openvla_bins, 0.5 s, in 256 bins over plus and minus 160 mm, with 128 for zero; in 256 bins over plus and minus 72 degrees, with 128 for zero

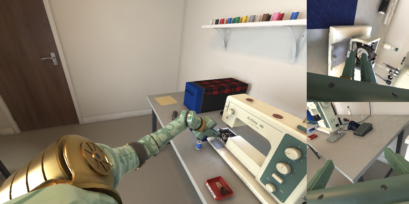R 378 538 -177, 45 -16 88, 88 21 -42, 106. L 325 167 714, 80 43 43, 57 -78 -27, 12. Base. Head 63 27. Camera 554, 0 -89 -46

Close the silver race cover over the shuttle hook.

128 128 128 128 128 128 245 133 125 126 130 131 120 28 128 128 128 128 128
